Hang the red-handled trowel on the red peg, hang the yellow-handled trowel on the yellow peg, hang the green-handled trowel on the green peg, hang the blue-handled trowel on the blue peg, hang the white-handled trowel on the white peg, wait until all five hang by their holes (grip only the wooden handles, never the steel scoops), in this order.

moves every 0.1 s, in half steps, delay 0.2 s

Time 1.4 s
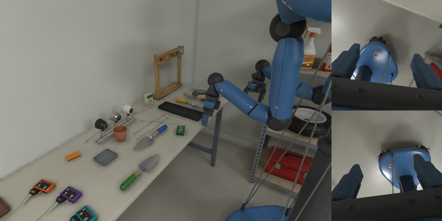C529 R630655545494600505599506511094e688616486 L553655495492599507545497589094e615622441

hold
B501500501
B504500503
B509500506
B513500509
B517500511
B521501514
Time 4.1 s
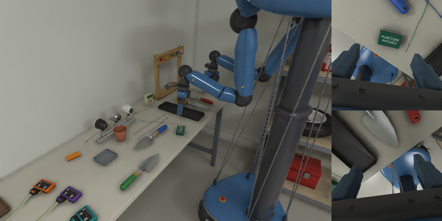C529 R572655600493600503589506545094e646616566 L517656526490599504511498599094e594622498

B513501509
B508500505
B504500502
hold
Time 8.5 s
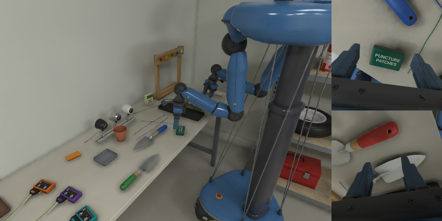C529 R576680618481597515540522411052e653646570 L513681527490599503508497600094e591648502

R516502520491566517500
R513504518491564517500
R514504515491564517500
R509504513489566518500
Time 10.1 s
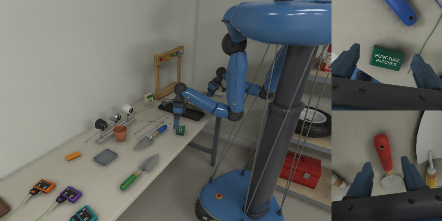C529 R582686626475594524431500427052e660647567 L513681527490599503508497600094e591648502

R493536510
R493528507
R494522505
R496518504
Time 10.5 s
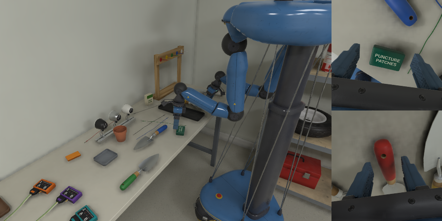C529 R580693628475594524431500427052e660647567 L513681528490599503508497600094e591648502

R497508503
hold
R500500500
R501500499500502500460
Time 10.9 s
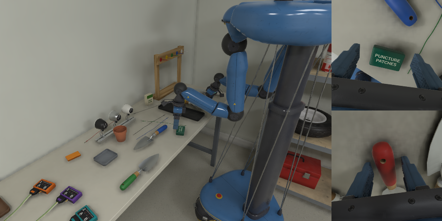C529 R579696629475594524431500427052e659647568 L513681528490599503508497600094e591648502

R501500499500502500460
R500500500500500500460
hold
R500498500500500500460
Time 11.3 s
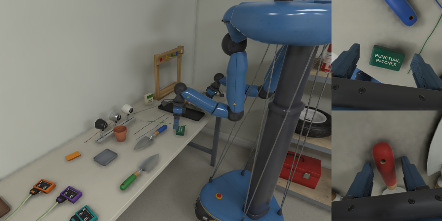C529 R580696629475594524431500428040e659647568 L513681527490599503508497600094e591648502

hold
hold
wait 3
R500492500
R497480500501496501500
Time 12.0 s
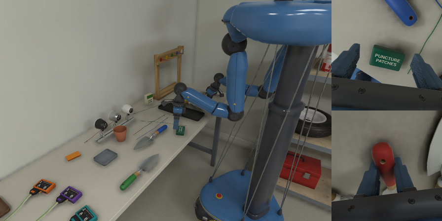C529 R580696629475594524431500428029e659647568 L513681528490599503508497600094e591648502

R492458500507488502500
R486436499511476500500
R473422500520460498500
R460418498527446497500
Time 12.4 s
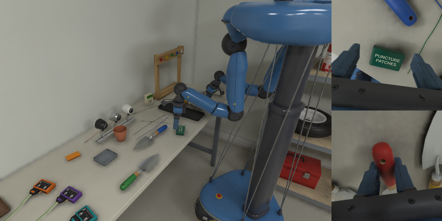C529 R578687628472593525439503421029e658647568 L513681528490599503508497600094e591648502

R449418498534436496500
R441420498538432494500
R434424496540434493500
R428424496541436492500
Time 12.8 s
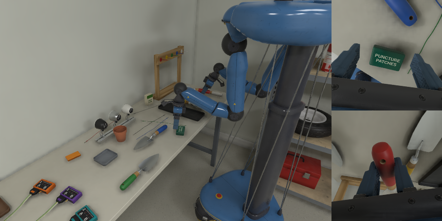C529 R569672628464588531475523406029e655646569 L513681528490599503508497600094e591648502

R425424496543438490500
R424424494544438489500
R422424495547440489500
R421426494549440488500
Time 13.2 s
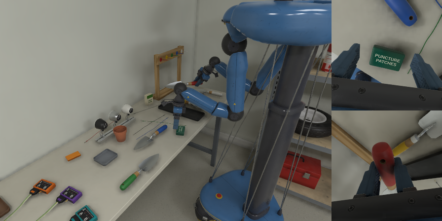C529 R553655627454580537525552418029e645643572 L513681528490599503508497600094e591648502

R422426493550442486500
R425428493550444486500
R429430494553446487500
R434432496554448485500
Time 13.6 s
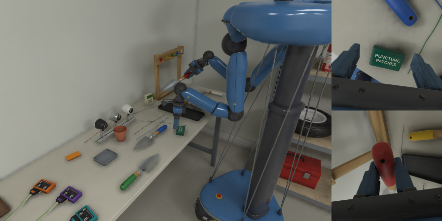C529 R533637626443570543564571469029e630636575 L513681528490599503508497600094e591648502

R438436498557450482500
R441438498559452481500
R445446499559454481500
R450452502560456480500
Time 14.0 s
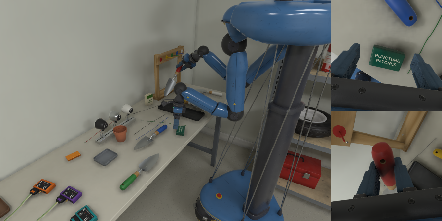C529 R520624625436560547575563521029e623632575 L513681528490599503508497600094e591648502

R460462504560458480500
R467470506559462478500
R477480508553468481500
R484488506543474485500
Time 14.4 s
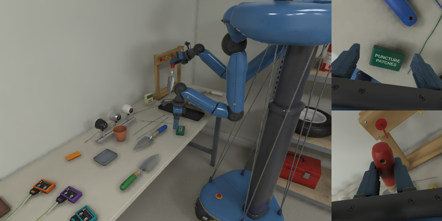C529 R509614626428548551566524571029e616627576 L513681528490599503508497600094e591648502

R491494505529484490500
R497498503514492495500
hold
hold
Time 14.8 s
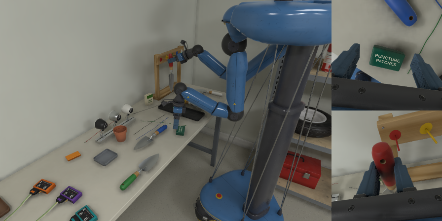C529 R506612627425542551557501582029e616627576 L513681528490599503508497600094e591648502

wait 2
R501506504
R502514511
R502522517
R504526519500502500500
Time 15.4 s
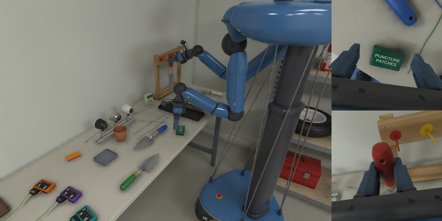C529 R506614628425542551556500583029e617627576 L513681527490599503508497600094e591648502

R505528520
R503526521
R501520518
R498516515
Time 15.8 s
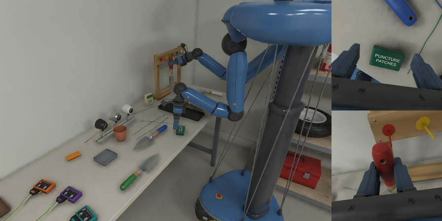C529 R507620633426542552557500582029e619628578 L513681528490599503508497600094e591648502

R495510513
R493502510
R490500507
R490498507
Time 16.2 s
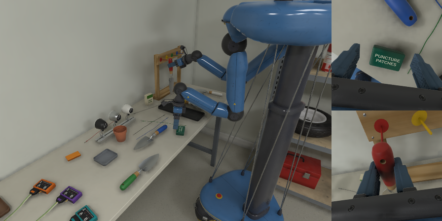C529 R506623636425542552557500582029e619628579 L513681528490599503508497600094e591648502

R488500508
R487500509
R481500512
R478500515
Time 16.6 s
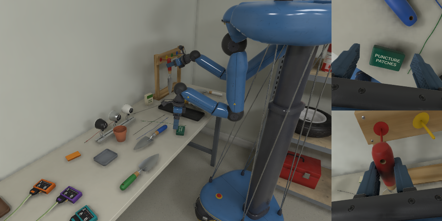C529 R503624638425542552557500582029e617626580 L513681528490599503508497600094e591648502

R477502516
R475500517
R478500515
R484500512
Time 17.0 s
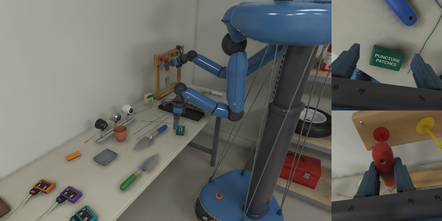C529 R498624642425542552557500582029e612621583 L513681528490599503508497600094e591648502

R491500508
R497500503
hold
hold
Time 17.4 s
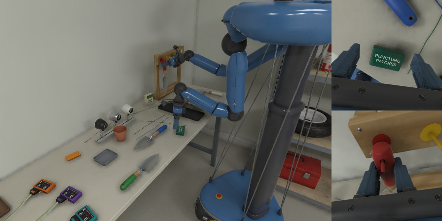C529 R494625644425542552557500582029e610618584 L513681528490599503508497600094e591648502

hold
hold
R501496499
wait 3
R500500500499500499523 L501500499500500500460
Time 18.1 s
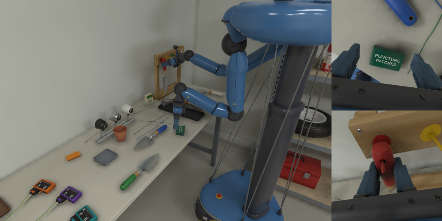C529 R495624644425542552557500582029e610618584 L513681528490599503508497600094e591648502

L500500500500500500460
L500500500500500500460
hold
hold
L500498500500500500469
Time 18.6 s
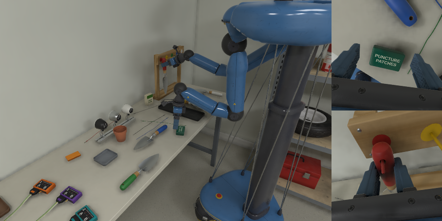C529 R494625644426543551557500582040e610618584 L513682528490599503508498600090e591648502

hold
hold
R504500496 L503498503
R513500491 L504496510
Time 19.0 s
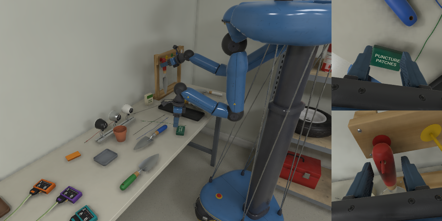C529 R495624644426543551557500582052e610618584 L513681528490599503508498600052e591648502

R535500482500502500500 L507492529
R562506470497502500500 L512484554501504501500
R588512465490504498500 L517476574501508504500
R607520469483510494500 L518472590503512506500
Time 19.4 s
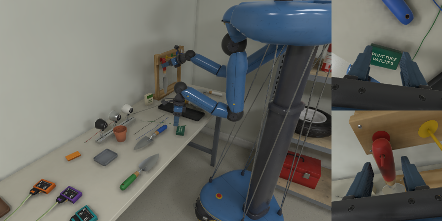C529 R500625641426543552558501582052e616625581 L514680532490599503508498600052e589648501

R617528476476514492500 L520472601504514507500
R621534484473516492500 L523474607504514507500
R621538489474516489500 L523478610504514507500
R622542494474518489500 L522482613505514506500
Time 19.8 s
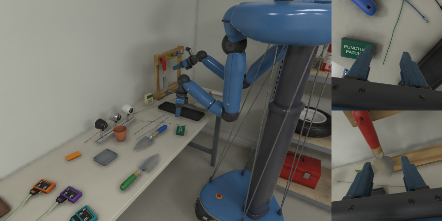C529 R524630634432553551564509576052e631636576 L518674553486599506517497598052e581648503

R625542499475518491500 L524486611504514504500
R624542502476518492500 L524490611503514506500
R623542503476520492500 L524494614503512506500
R623544506478520491500 L524498614504512507500
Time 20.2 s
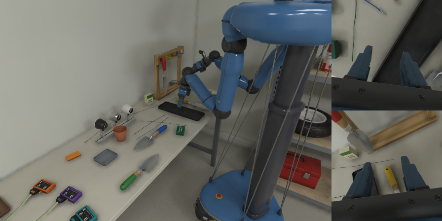C529 R551639633442567547574518565052e646643573 L523671578482598509528496596052e573648514

R623544506478520491500 L524504611504512507500
R623542506478522491500 L524510611503514506500
R626544506479524489500 L523516607502514509500
R626544506479526489500 L521524603502514509500
